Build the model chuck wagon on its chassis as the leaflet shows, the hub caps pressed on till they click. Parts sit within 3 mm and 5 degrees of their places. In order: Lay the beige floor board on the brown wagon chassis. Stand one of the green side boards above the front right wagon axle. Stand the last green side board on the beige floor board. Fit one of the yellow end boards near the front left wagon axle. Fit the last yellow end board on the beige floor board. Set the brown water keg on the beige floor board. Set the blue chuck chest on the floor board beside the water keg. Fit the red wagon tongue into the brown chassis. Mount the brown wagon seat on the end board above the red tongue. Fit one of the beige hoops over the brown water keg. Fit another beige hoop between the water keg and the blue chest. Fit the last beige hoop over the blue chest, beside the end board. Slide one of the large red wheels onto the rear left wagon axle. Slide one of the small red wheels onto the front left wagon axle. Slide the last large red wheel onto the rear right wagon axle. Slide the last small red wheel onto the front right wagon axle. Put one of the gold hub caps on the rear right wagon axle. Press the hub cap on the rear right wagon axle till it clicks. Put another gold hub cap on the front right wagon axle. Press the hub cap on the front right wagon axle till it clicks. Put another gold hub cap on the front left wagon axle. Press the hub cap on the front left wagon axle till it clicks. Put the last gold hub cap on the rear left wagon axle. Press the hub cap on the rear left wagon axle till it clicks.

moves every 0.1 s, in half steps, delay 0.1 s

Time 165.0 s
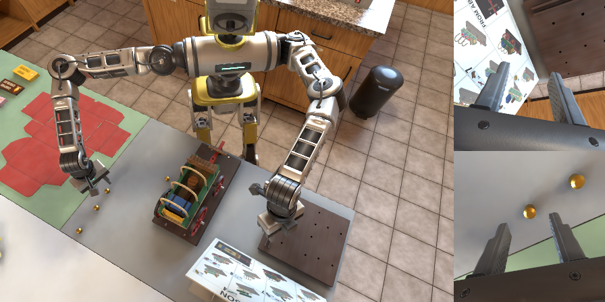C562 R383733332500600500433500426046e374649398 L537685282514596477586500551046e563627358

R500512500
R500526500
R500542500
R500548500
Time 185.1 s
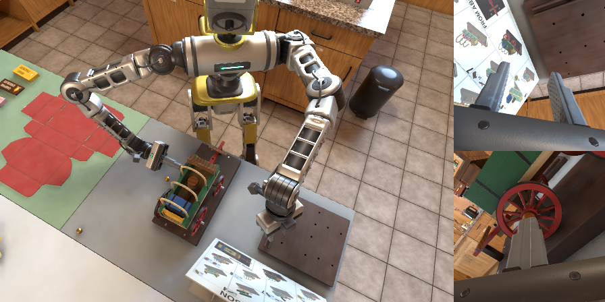C562 R456727351589500455463559428000e376663393 L536684282514596477586500551046e563627358

hold
hold
R519500490
R507498495
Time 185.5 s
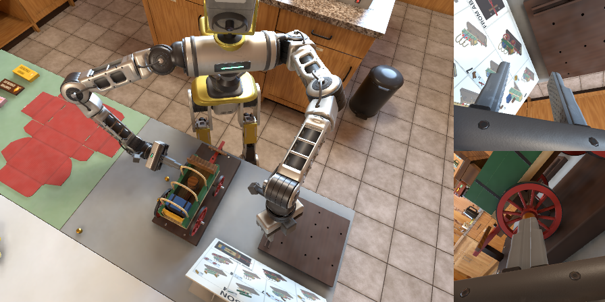C562 R456727351589500455464559428000e376663393 L537684282514596477586500551046e563627358

R482488495
R452472492500500500540
R424452481500500500540
R414434465500500500540 L497500501
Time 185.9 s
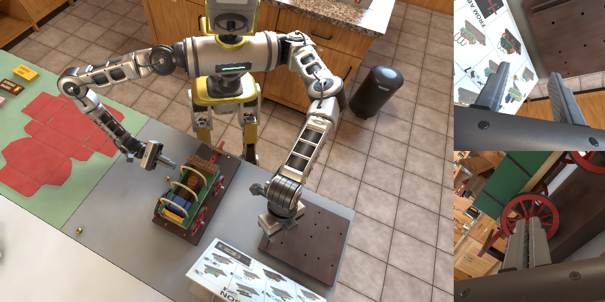C562 R446720349590500456464559428033e374656397 L537685282514596478586500551046e564627358

R418424453500500500540 L498500499
R428426452500500500540
R449444461500500500538 L502500501
R469462474
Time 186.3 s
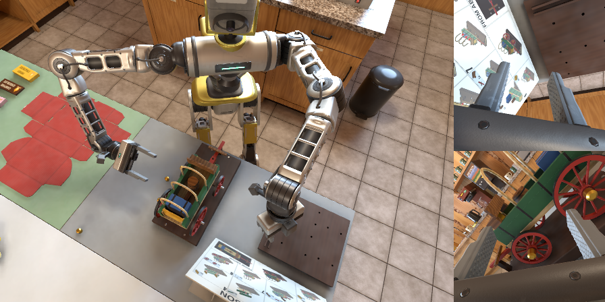C562 R431705339590501456464559428109e373646405 L537685282514597478586500551046e563627358

R485482485
R496494495
R500500500
hold
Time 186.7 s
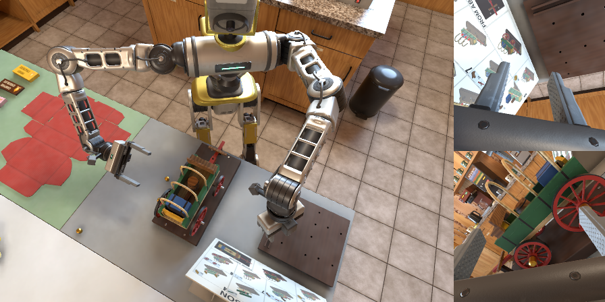C562 R429703338590501456464559428110e373645405 L537685282514596477586500551046e564627358

hold
hold
hold
hold
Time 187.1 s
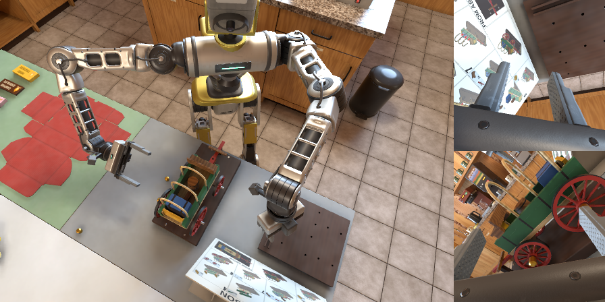C562 R429703338590501456464559428110e373645405 L537685282514596477586500551046e564627358

B500500498
B500500493
B500500487
B500500480
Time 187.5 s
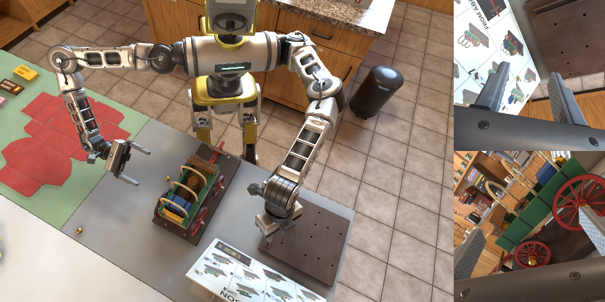C562 R427703339589501454462559428110e372645408 L534685281513596477587500549046e562627356

L498500499 B500500474
B500500468
B500500463
R499500502 B500500457
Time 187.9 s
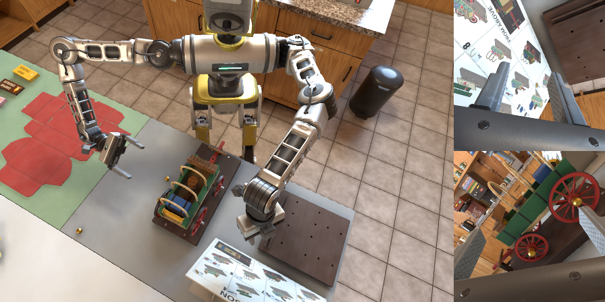C562 R418703346584501445456559432110e370645420 L519685278511597476591500541046e554627351

B500500451
L497500501 B500500446
B500500442
B500500438
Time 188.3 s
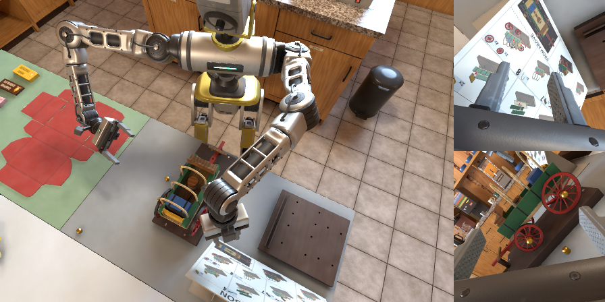C562 R405703361574501432445559441110e370645442 L493685278507597475597500526046e540627343

B500500434
R499500502500502500500 B500500430
B500500427
B500500424
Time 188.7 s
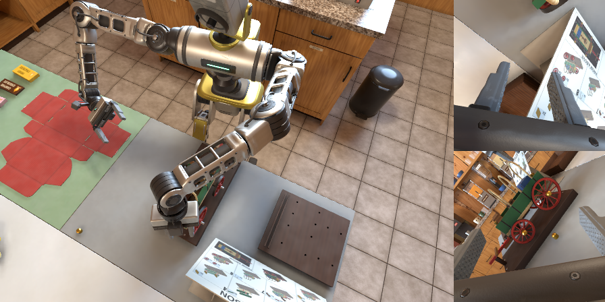C562 R392703383557501418433559454110e375645470 L460685283501597474600500504046e520627337

B500500422
B500500420
B500500418
B500500417
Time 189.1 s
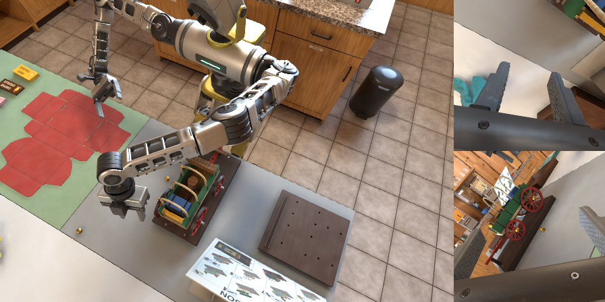C562 R383703411535501406424559472110e388645499 L424685297495597474598500480046e495627335

B500500417
B500500417
B500500417
B500500418
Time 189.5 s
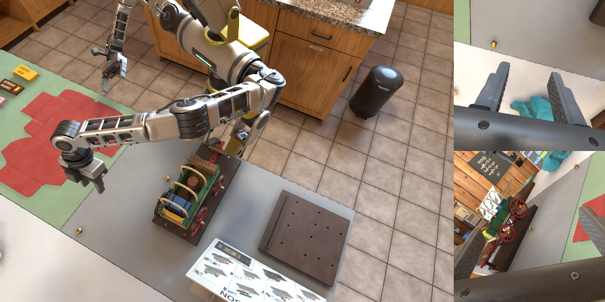C562 R382703442510501400419559493110e409645526 L392685321489597476589500455046e470627339

B500500420
B500500422
B500500424
B500500426
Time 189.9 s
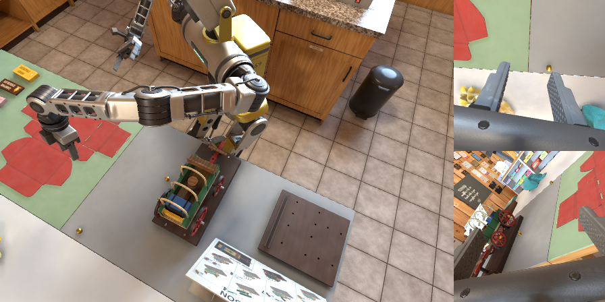C562 R387703470485501401420559512110e434645545 L368685350483597480576500435046e449627349

B500500429
B500500433
B500500438
R498500499 B500500442
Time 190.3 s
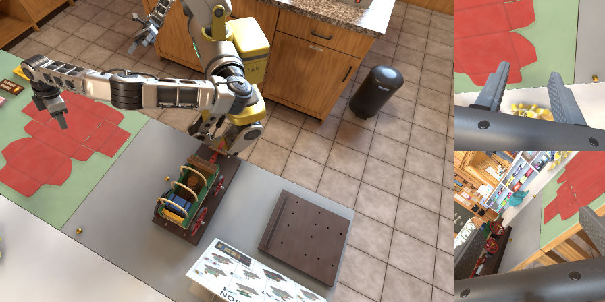C562 R398703493465501406424559529110e459645556 L354685379479597484561500421046e432627362

B500500447
B500500452
B500500457
B500500462
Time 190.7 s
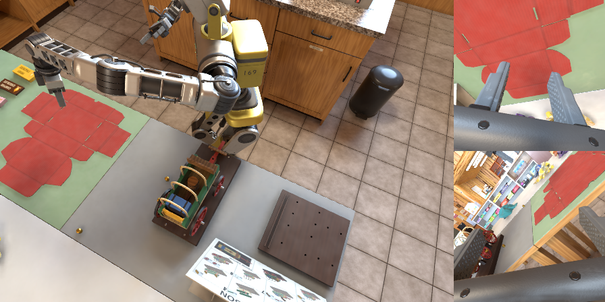C562 R408703508451501413429559540110e478645561 L348685402477596487548500412046e422627373

L499500497 B500500468
B500500474
R499500497500498500500 B500500480
B500500486
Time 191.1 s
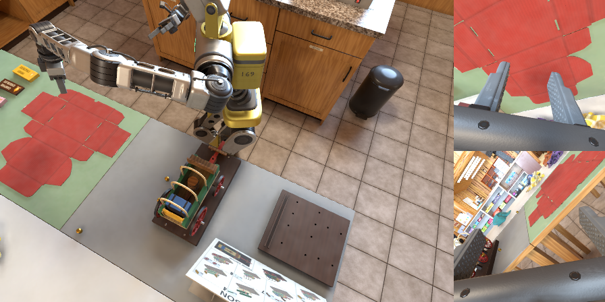C562 R414703515445501417433559545110e489645562 L345685415476596489540500408046e418627379

R498500499 L501500498 B500500493
hold
hold
hold
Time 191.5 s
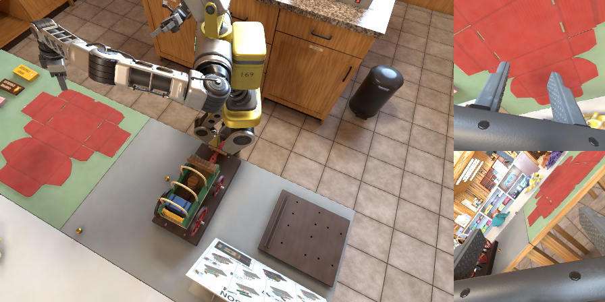C562 R415703516444501417433559546110e490645563 L345685416476596490539500408046e417627380

hold
L502504483500496500500
L505512462499492502500
L508520434499486502500
L513526414498482504500
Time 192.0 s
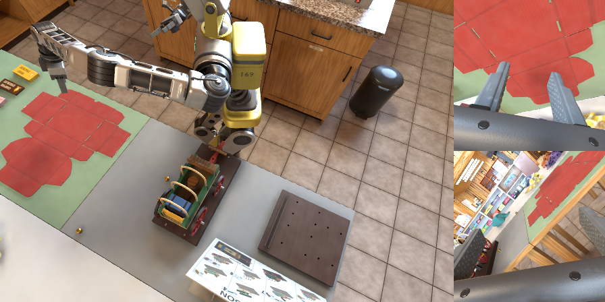C562 R415703516444501417433559546110e490645563 L346686411476596488543500410046e417626372

L515530397498478504500
L515534388498476504500
L516534386498474504500
L518536387498476504500
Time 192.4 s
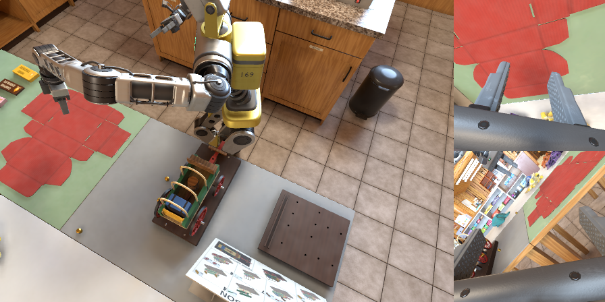C562 R415703516444501417433559546110e490645563 L350693388475595482558500419046e421625355

L516536386496476503500e523518428
L516536386496476503500e521536427
L515536388496476503500
L517536389496474503500
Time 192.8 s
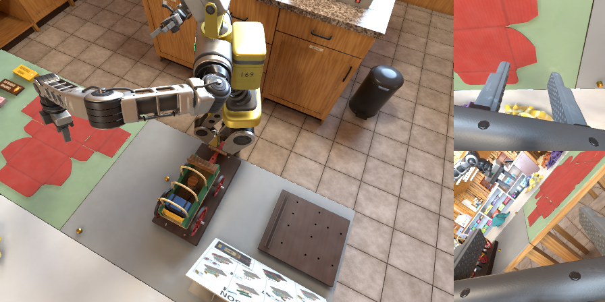C562 R415703516444501417433559546110e490645563 L354701362477594476572500431046e427630339

L517536389496474503500e530532445
L518538387496476503500e530534448
L518540387496476503500
L517540389496476503500e524532465
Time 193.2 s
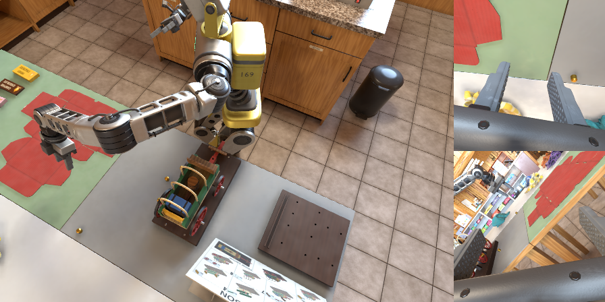C562 R415703516444501417433559546110e490645563 L358710337480593470584500446046e433637328

L517540389495476502500e522540469
L517542389495476502500
L518544391496476503500
L518546396496476503500
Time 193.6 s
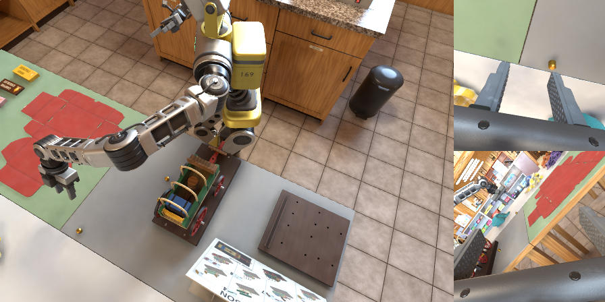C562 R415703516444501417433559546110e490645563 L362719313485592464593500463046e437645323

L515548410496478503500
L511548429497482501500
L506538455497490501500
L503524479497494501500
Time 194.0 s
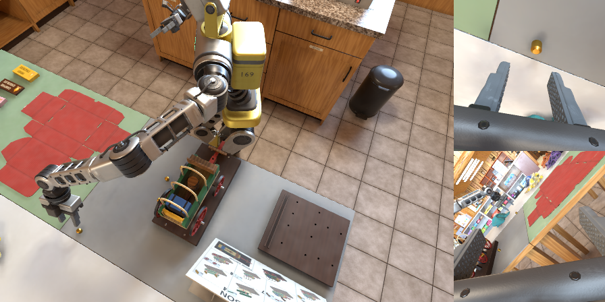C562 R415703516444501417433559546110e490645563 L365730294490591460597500477046e437652323

L501510494
L500504500
hold
hold
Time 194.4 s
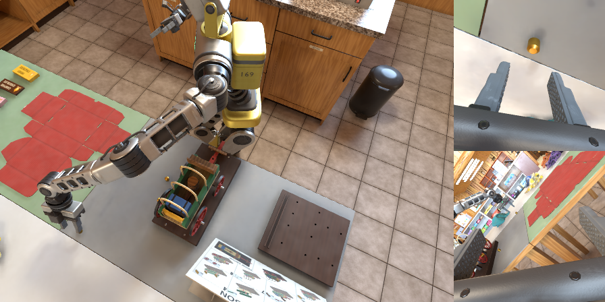C562 R415703516444501417433559546110e490645563 L365732293491591459598500479046e436653324

L500510500
L500524500
L500540500
L500550500
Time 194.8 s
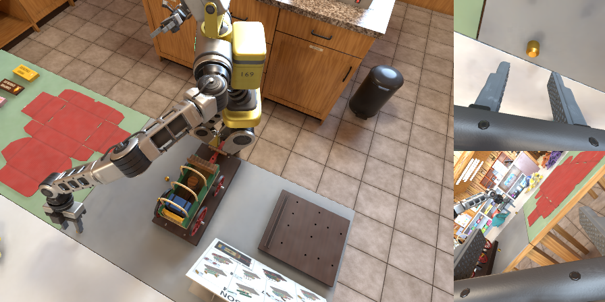C562 R415703516444501417433559546110e490645563 L365736293491591459598500479046e435656325

L500542500
L500528500
L500514500
hold
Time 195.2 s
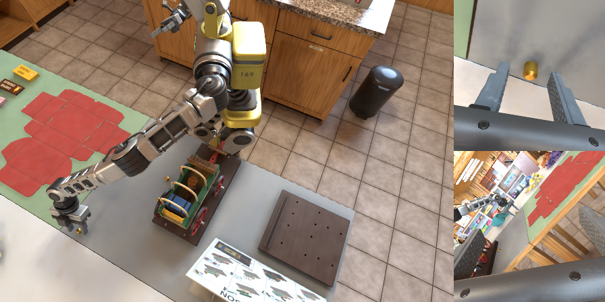C562 R415703516444501417433559546110e490645563 L366744293491591459598500479046e433661328

hold
L500500500500500500462
hold
hold
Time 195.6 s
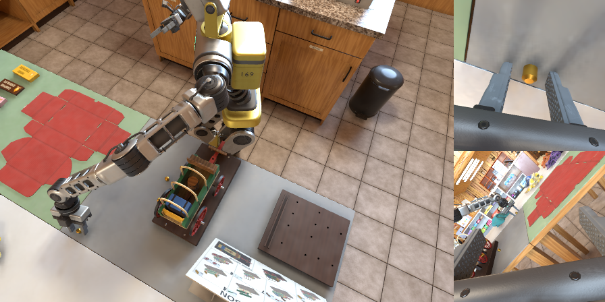C562 R415703516444501417433559546110e490645563 L366744293491591459598500479016e433661328

hold
L499498502
L500490504502500501500
L500478509506500501500
L501456523518500501500
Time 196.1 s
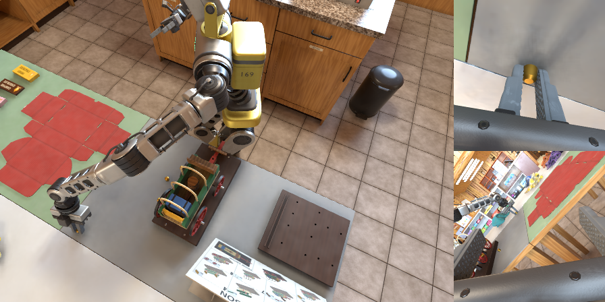C562 R415703516444501417433559546110e490645563 L365742293490591460598501479016e434659326

L502436547529502502500
L505422571539502503500
L506414590548502503500
L505412600551504503500
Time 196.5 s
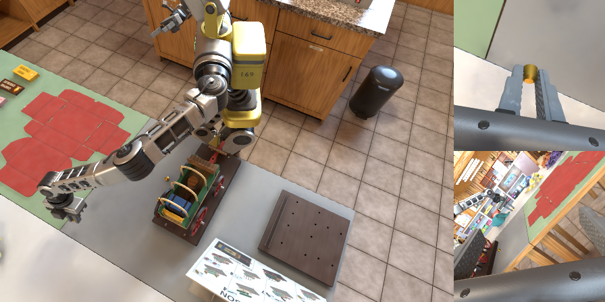C562 R415703516444501417433559546110e490645563 L366728305488598483597509479016e442650319

L506414603554504502500e526472482
L506414606554504502500
L505414608554502502500
L507414609554502502500
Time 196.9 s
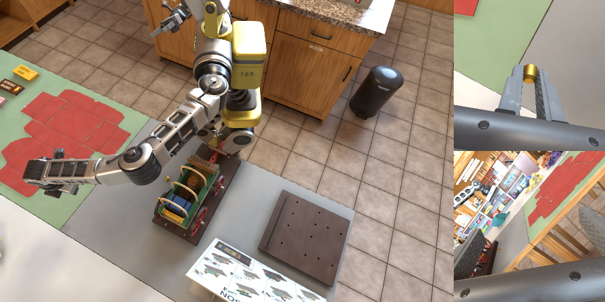C562 R415703516444501417433559546110e490645563 L367708328485596522596519481016e447645315

L508414607551504503500
L506418601549504502500
L506424594547502501500
L505442571537502499500
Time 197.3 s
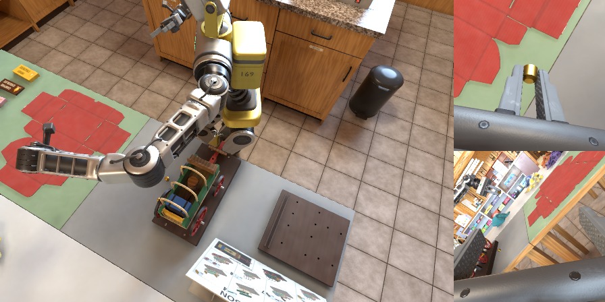C562 R415703516444501417433559546110e490645563 L368690351484581556596527488016e449645314

L503462545522502501500e502494501
L501482523511500501500
L501494507504500500500
hold
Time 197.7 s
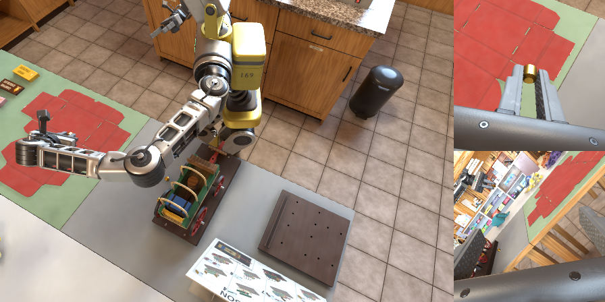C562 R415703516444501417433559546110e490646563 L369683360484572568595529492016e449644314

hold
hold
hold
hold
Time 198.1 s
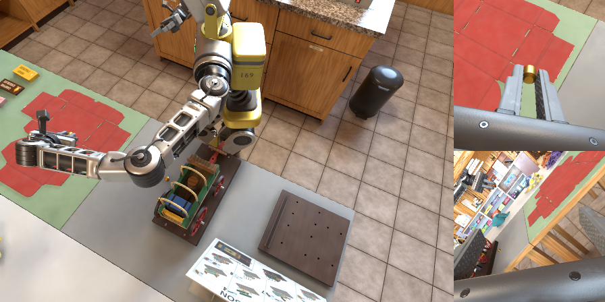C562 R415703516444501417433559546110e490646563 L369683360484572568595529492016e449644314

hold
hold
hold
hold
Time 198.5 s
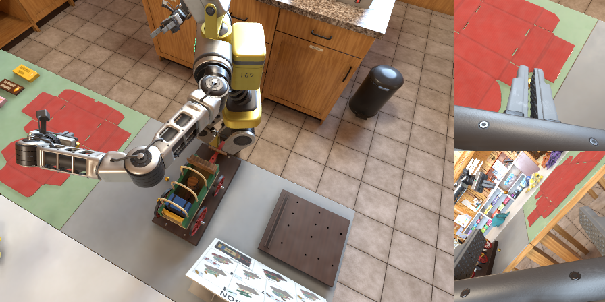C562 R415703516444501417433559546110e490646563 L369683359484572568595529491005e449644314

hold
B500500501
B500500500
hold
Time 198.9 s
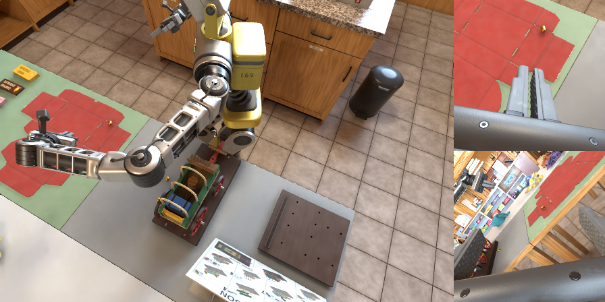C562 R415703516444501417433559546110e490646563 L369683359484572568595529492005e449644314

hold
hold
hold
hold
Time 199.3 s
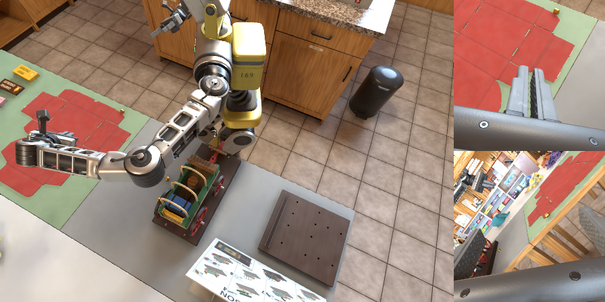C562 R415703516444501417433559546110e490646563 L369683359484572568595529491005e449644314

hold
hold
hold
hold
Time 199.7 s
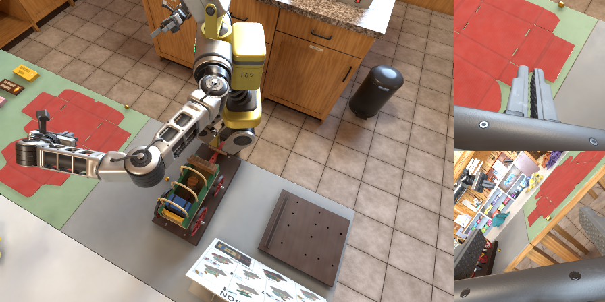C562 R415703516444501417433559546110e490646563 L369683359484572568595529491005e449644314

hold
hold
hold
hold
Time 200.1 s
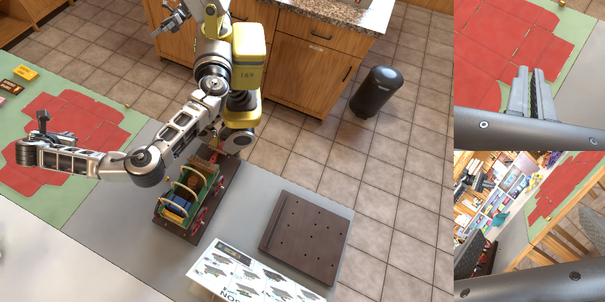C562 R415703516444501417433559546110e490646563 L369683359484572568595529491005e449644314

hold
L503506511496508500533
L508514527488518501500
L514526546481532501500
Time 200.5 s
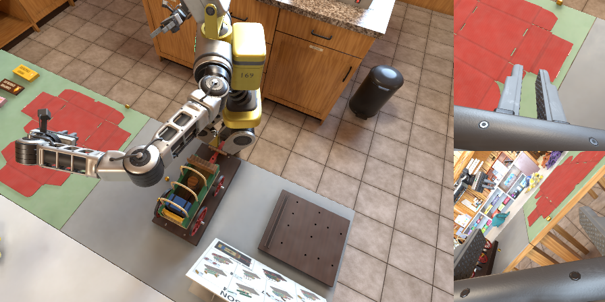C562 R415703516444501417433559546110e490646563 L370684362489574566595528484038e447644315

L519534561476542503500
L521542571472548505500
L523544576470554509500
L521544575470554513500
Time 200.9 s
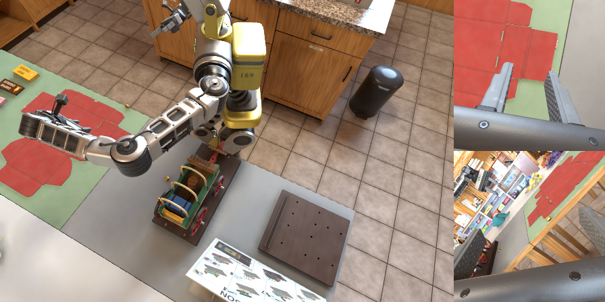C562 R415703516444501417433559546110e490646563 L374693377507586550580525446038e437643323

L519542574471554516500e458486548
L517542573473554520500e459486551
L514542576475554521500
L514544576479554523500
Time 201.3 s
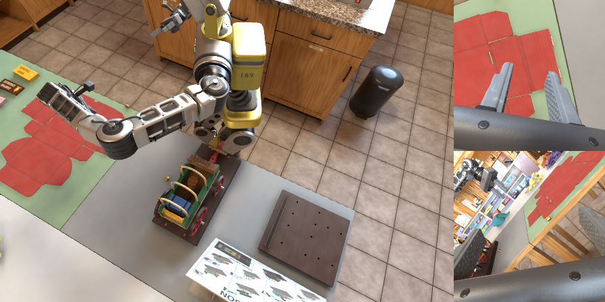C562 R415703516444501417433559546110e490646563 L378702394510596526547519414038e428641334

L512544575481552526500
L512544575485552528500
L510542578487554529500
L508544577490554531500
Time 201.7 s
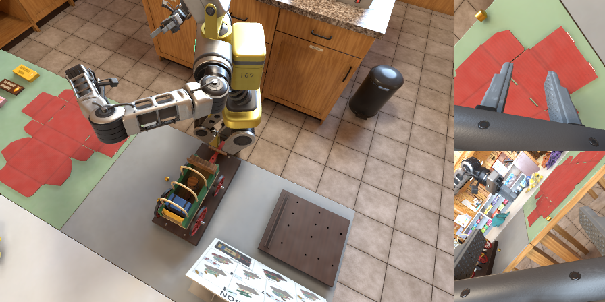C562 R415703516444501417433559546110e490646563 L380712411497599511505512401038e421642346

L508544577494554531500e480506550
L508548577496554532500e481510551
L508548577499552531500e484516550
L507550567503546529500
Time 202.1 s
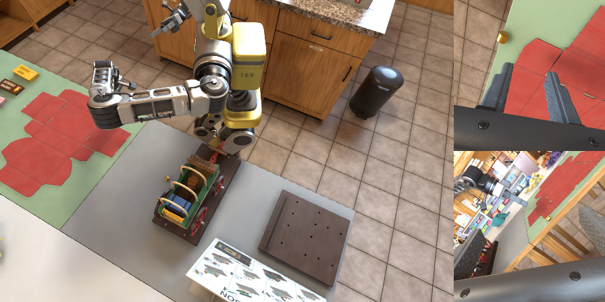C562 R415703516444501417433559546110e491646563 L382723428478597513462504407038e416644358

L504548555505540523500
L504538534505528516500
L502524517502514508500
L502512505
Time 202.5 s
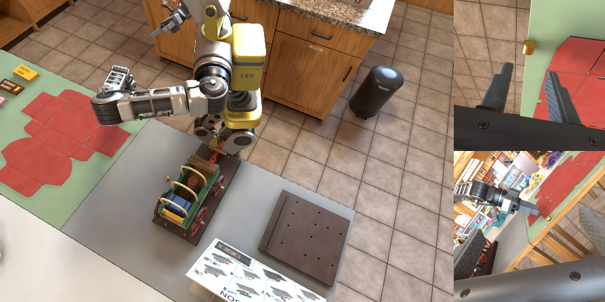C562 R415703516444501417433559546110e491646563 L383731437469593521443500418038e415649362

hold
hold
hold
Re493494501 L498512499500498500500
L498526499500496500500
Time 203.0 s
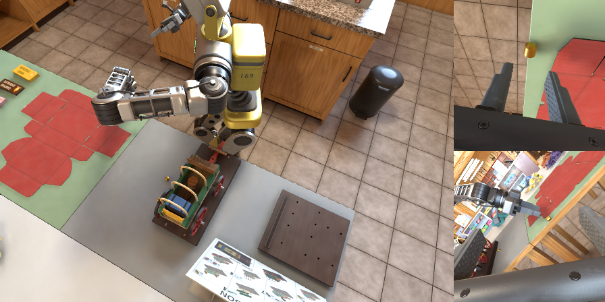C562 R415703516444501417433559546110e490646563 L382732437469593521443500418038e415650362

L500542500500496500500
L500552500500496500500
L500544500
L500528500
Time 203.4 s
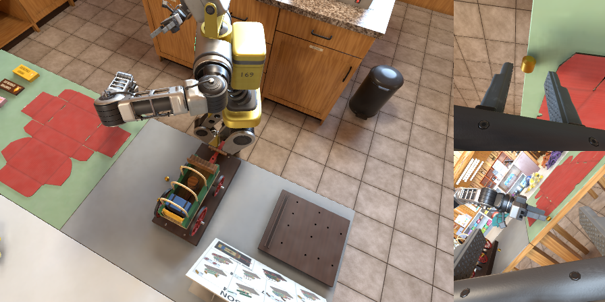C562 R415703516444501417433559546110e490645563 L382741437469593520445500416038e415656365

L500514500
hold
hold
hold
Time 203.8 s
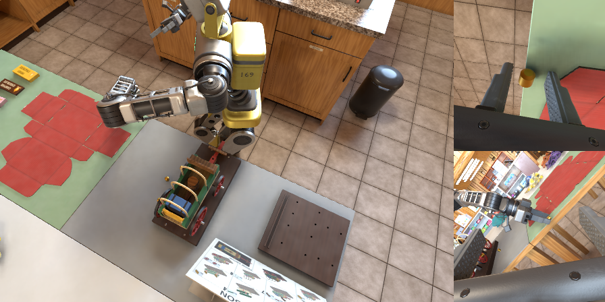C562 R415703516444501417433559546110e490645563 L382744437469593520445500416038e415657365

L500500500500500500469
hold
hold
hold
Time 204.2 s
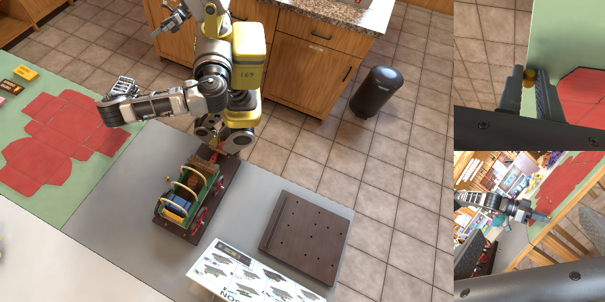C562 R415703516444501417433559546110e490645563 L382744437469593520445500416016e415657365

L500496500
L500490500
L499480497502494501500
L500468496502484501500
L500462491500470500500
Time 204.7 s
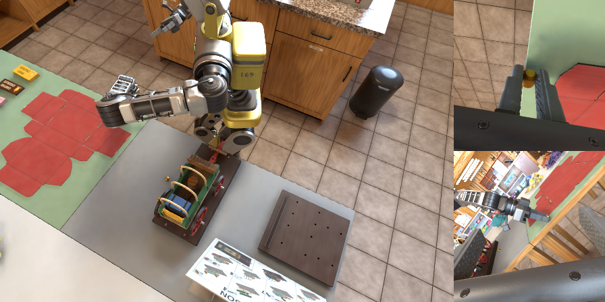C562 R415703516444501417433559546110e490645563 L382741436468593520448500414016e415655364

L503458486498456499500
L504456480500446500500
L506458476500440500500
L506458472500438500500
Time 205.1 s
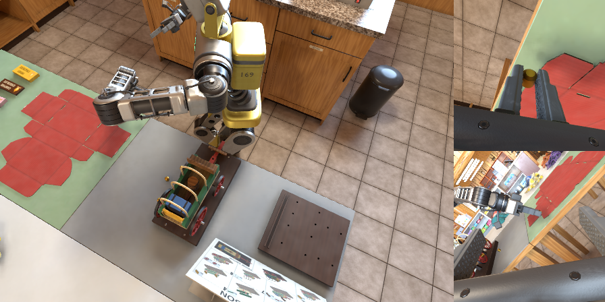C562 R415703516444501417433559546110e490645563 L383732433463593508481501402016e415651364

L510458473500438500500
L510460473500436500500
L511460472498436499500
L511460472498438499500
